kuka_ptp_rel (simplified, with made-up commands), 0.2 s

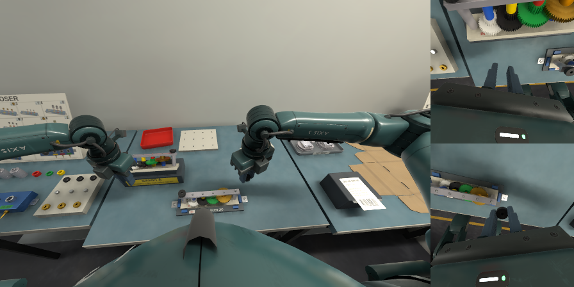R joints 83 41 -88 123 -96 90 -124, 358 -125 147, 0 0 -100, 43 -90 0, 23. L joints 101 63 -114 119 -93 75 -142, 386 267 122, 0 0 -100, -30 -95 0, 21. Torso joints 431. Base. Camera 111 -6 542, 71 -5 -70, -7 -100 0

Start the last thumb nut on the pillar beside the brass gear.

R: PTP_REL {A1 -1.33, A2 -3.93, A3 -0.90, A4 -0.92, A5 -1.86, A6 -0.53, A7 3.05}
R: GRIP(0.0)
L: PTP_REL {A1 0.03, A2 -0.15, A3 0.04, A4 0.02, A5 0.02, A6 0.08, A7 0.17}
